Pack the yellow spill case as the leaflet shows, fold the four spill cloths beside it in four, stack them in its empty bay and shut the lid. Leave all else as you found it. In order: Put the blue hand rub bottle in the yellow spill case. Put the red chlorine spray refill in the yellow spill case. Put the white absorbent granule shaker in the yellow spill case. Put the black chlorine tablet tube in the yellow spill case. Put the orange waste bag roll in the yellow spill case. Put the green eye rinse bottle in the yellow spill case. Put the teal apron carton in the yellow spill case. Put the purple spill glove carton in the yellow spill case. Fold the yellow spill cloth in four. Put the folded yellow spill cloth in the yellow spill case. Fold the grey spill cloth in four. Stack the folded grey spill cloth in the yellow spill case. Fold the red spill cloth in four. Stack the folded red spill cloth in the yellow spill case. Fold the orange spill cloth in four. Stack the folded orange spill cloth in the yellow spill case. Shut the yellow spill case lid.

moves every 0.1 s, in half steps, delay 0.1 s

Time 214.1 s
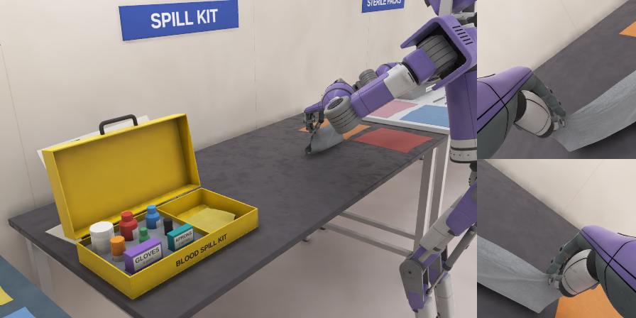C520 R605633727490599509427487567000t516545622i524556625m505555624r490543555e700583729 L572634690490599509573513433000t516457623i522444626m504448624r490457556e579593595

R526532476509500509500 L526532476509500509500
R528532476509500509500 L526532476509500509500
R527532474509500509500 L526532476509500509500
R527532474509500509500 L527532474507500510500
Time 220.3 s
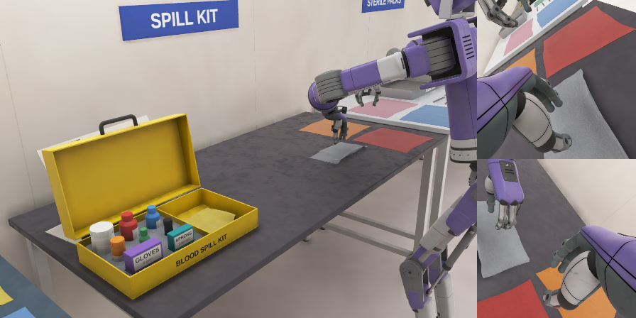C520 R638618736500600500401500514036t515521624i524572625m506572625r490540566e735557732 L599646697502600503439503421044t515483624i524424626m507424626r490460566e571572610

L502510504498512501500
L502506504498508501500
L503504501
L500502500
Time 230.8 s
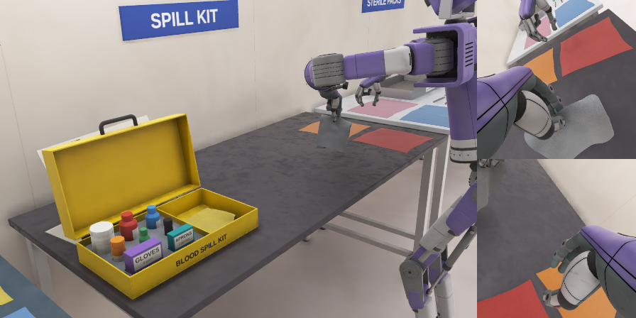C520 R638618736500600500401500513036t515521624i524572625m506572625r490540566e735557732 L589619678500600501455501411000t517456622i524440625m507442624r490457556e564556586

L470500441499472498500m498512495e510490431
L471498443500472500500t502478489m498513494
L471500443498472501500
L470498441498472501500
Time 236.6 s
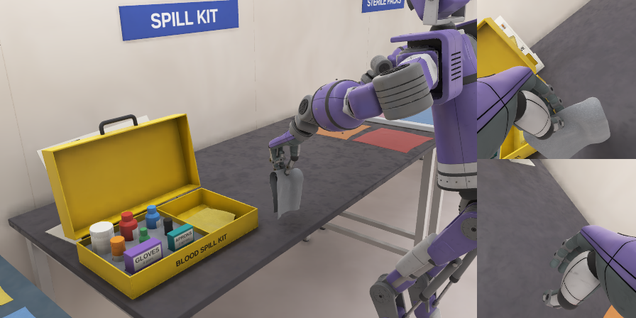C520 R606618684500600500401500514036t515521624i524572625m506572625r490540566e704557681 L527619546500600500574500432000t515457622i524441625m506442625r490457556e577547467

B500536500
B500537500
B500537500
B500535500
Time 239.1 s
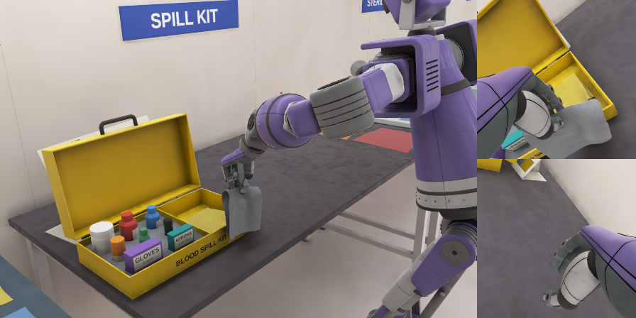C520 R581618658500600500401500514036t515521624i524572625m506572625r490540566e679557653 L495622525502600498574497433000t515457622i524441625m506442625r490457556e542548444

L464518526496500495500
L464518526496500495500
L464518528496500495500
L467518529496500495500
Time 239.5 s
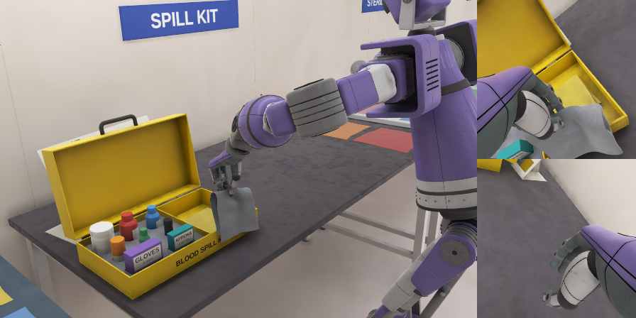C520 R581618658500600500401500514036t515521624i524572625m506572625r490540566e679557653 L488626531505600495573493433000t515457622i524441625m506442625r490457556e532550452

L469520528495500494500
L470520525493500494500
L470522525493500494500
L471522527493500494500
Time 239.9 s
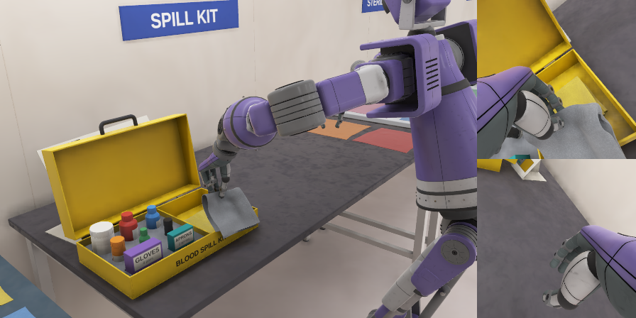C520 R581618658500600500401500514036t515521624i524572625m506572625r490540566e679557653 L481630536510599491573487433000t515457622i524441625m506442625r490457556e524552461

L471522527492500493500
L471522527494500492500
L471524527495500494500e471504551
L474524524493500494500
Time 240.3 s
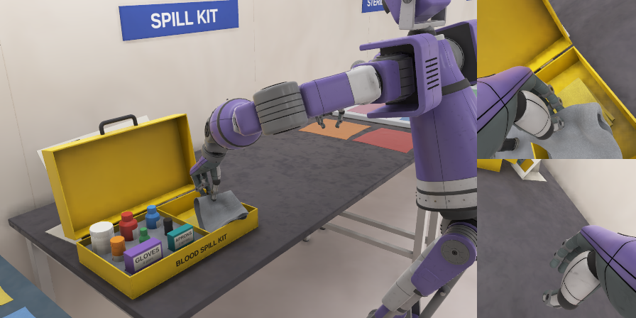C520 R581618658500600500401500514036t515521624i524572625m506572625r490540566e679557653 L475635542516598486572479434000t515457622i524441625m506442625r490457556e518554471

L475522523493500494500
L479526521495500494500
L480524518495500494500
L480524518493500494500
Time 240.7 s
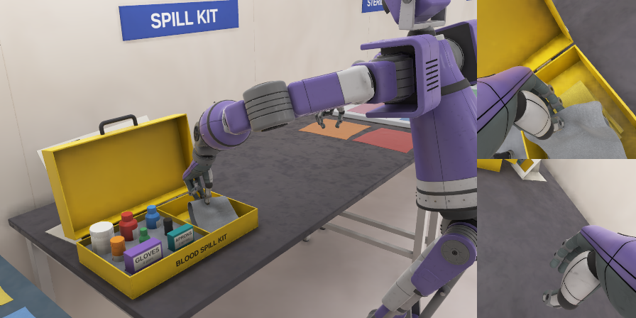C520 R581618658500600500401500514036t515521624i524572625m506572625r490540566e679557653 L470640547520596482571473435000t515457622i524441625m506442625r490457556e513556481

L480524518493500494500
L480526518495500494500
L480526518495500494500
L484524517496500495500
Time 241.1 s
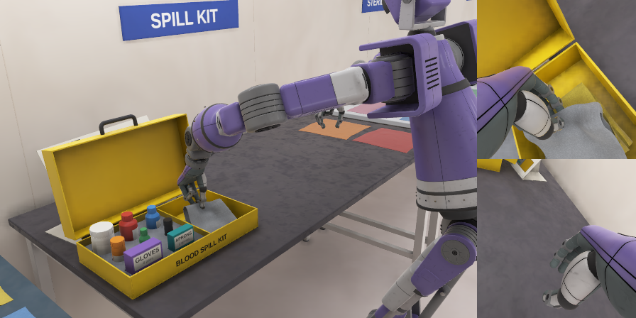C520 R581618658500600500401500514036t515521624i524572625m506572625r490540566e679557653 L466645550525594478569466436000t515457622i524441625m506442625r490457556e510559491

L484518514496500497500
L487516510
L491512509
L494506505
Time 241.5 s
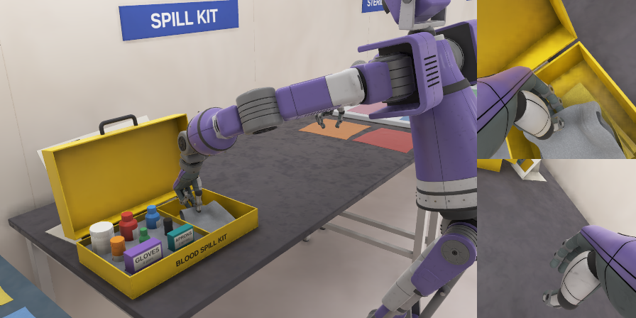C520 R581618658500600500401500514036t515521624i524572625m506572625r490540566e679557653 L463649553528593475568463437000t515457622i524441625m506442625r490457556e509563499

hold
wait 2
L500500500
L499500503
L495500504
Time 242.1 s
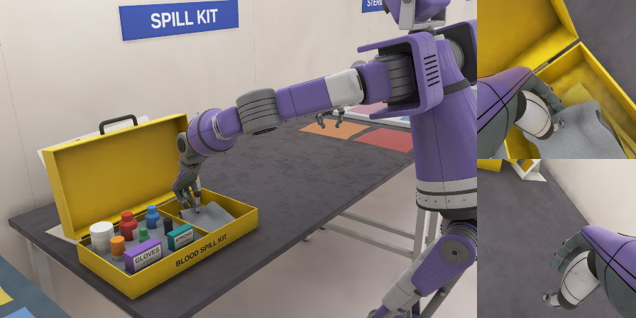C520 R581618658500600500401500514036t515521624i524572625m506572625r490540566e679557653 L462650554527593475568463437000t515457622i524441625m506442625r490457556e509563500

L492500506
L493500508
L494500507t503480490i497513495m499512494r500500501
L494498505t502491496i498507497m500506497r500501504
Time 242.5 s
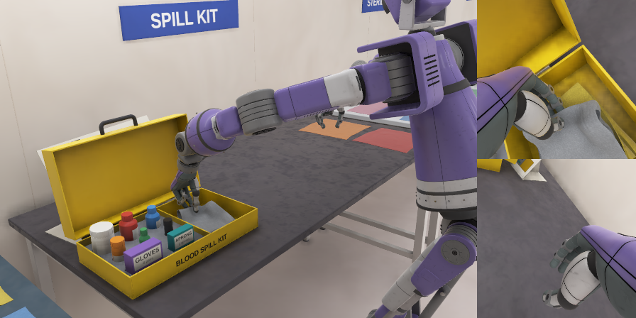C520 R581618658500600500401500514036t515521624i524572625m506572625r490540566e679557653 L461650555527593475568463437000t515457622i524441625m506442625r490457556e509564502

Lt501507501i500498500m500497500r500501505
L497496504t501513502i501495500m500493500r500501505
Lt500513502r500501506
L497496504t500512502i500493501m500493501r500501505
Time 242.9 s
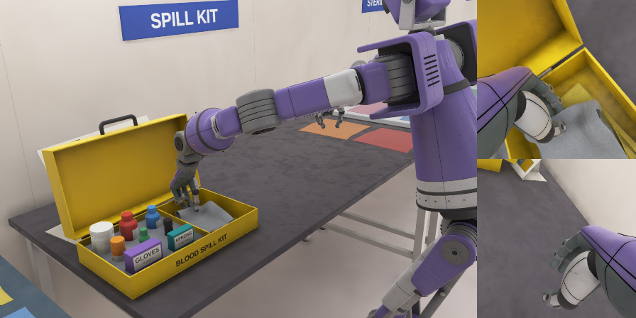C520 R581618658500600500401500514036t515521624i524572625m506572625r490540566e679557653 L460650556527593475568463437013t515466624i524438625m506438624r490459562e509564503

L496496502t500506500m501494501
Li500497500m501494501
hold
L499498503m500496500
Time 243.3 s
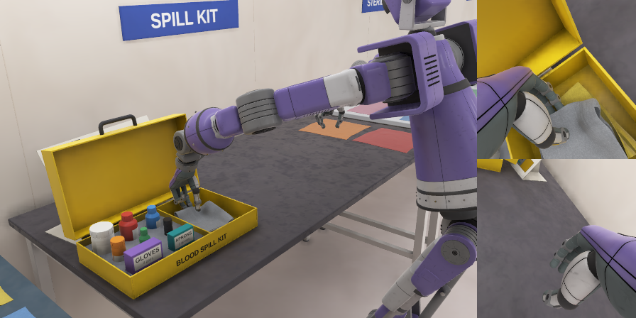C520 R581618658500600500401500514036t515521624i524572625m506572625r490540566e679557653 L460649556527593475568463437026t515474624i524433626m507433625r490460566e509564503

hold
hold
hold
L500488500m500498501
L502478499502500504500
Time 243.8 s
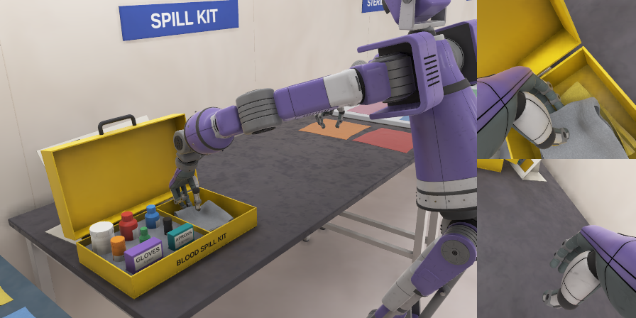C520 R581618658500600500401500514036t515521624i524572625m506572625r490540566e679557653 L460649556527593475568463437027t515474624i524432625m506431625r490460566e509564504

L504466498504500505500m500500501
L505462497505502506500t500504501i500496500m500498500
L511458495505502506500t500505500i500495500e502470462
L517458494507504506500t500504500m500498499e505470455
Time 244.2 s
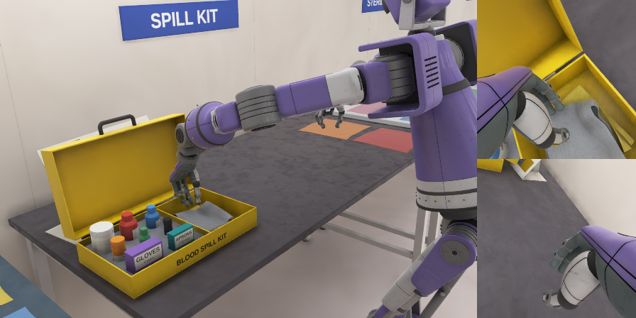C520 R581618658500600500401500514036t515521624i524572625m506572625r490540566e679557653 L460643556524594477569467436029t515475624i524432625m506430626r490460566e509560498

L529454491508508507500e509472445
L540450490511510510500
L545448488511510510500
L543452488511512508500
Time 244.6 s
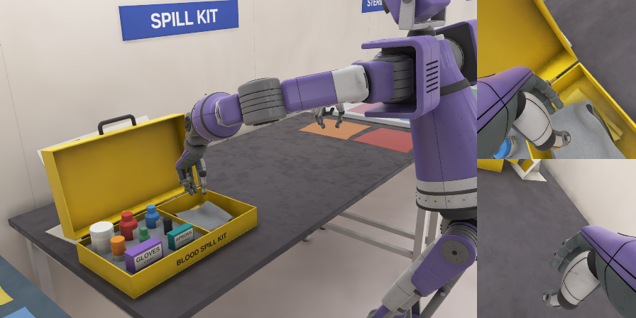C520 R581618658500600500401500514036t515521624i524572625m506572625r490540566e679557653 L465633555517597482568475431036t515479624i524428625m506428625r490460566e511554487

L538462491508510507500
L530470493507508506500
L520478495
L512486497503504501500
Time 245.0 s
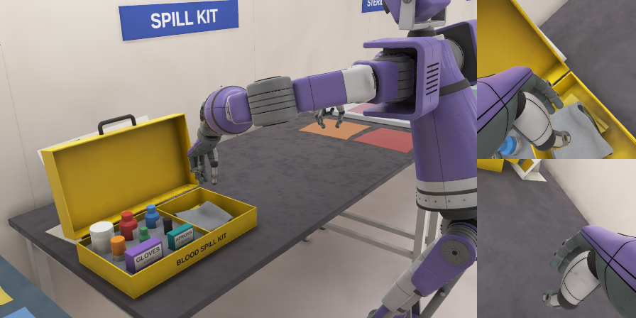C520 R581618658500600500401500514036t515521624i524572625m506572625r490540566e679557653 L473625553510599488564484425036t515479624i524428625m506428625r490460566e515552475

L506494499
hold
hold
hold
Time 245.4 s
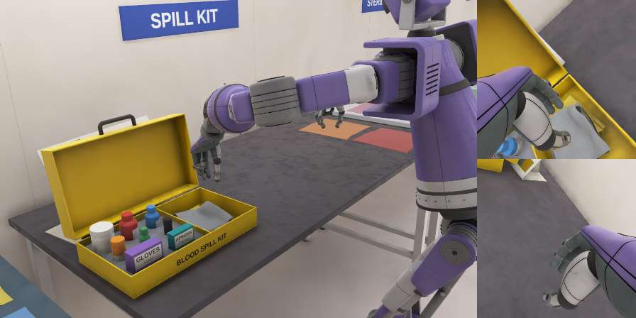C520 R581618658500600500401500514036t515521624i524572625m506572625r490540566e679557653 L475623552509599489563486423036t515479624i524428625m506428625r490460566e516551473

L499512503503498501500t500495500i500505500m500505500
L499524507504494505500t500492499i499504499m500503499
L500540513507490506500t500498500i500502500m500501500
L501552517509488509500t500497500i500502500m500502500
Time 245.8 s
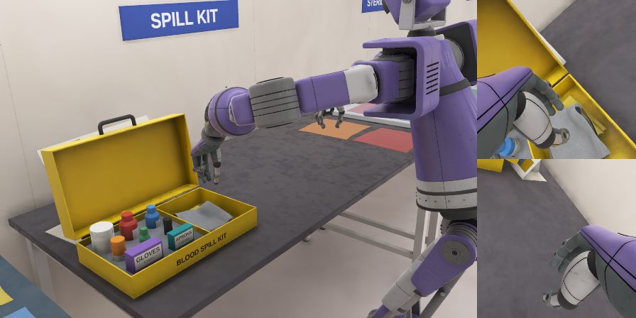C520 R581618658500600500401500514036t515521624i524572625m506572625r490540566e679557653 L475626553507599491565488425027t515473624i523432625m506431625r490460566e516552474

L500558520509488509500t501488497i499507499m500507498r500500498
L500556520511488508500t500499500i500501500m500501500r500501500
L499550516508490507500t500504501m500499501r500500501
L498542510505494506500
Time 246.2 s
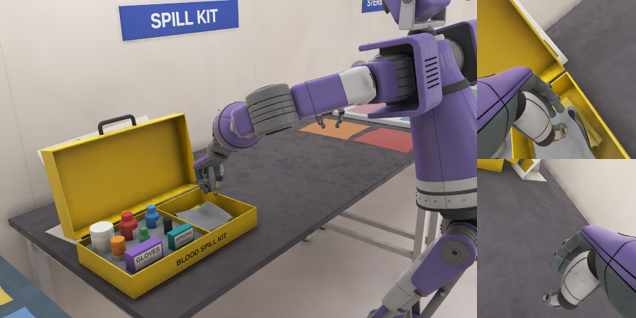C520 R581618658500600500401500514036t515521624i524572625m506572625r490540566e679557653 L474638558502600498572497430020t515469623i523434625m506434624r490460565e515556477

L497536508504496503500e494510516
L496532506
L495524504
L498518501
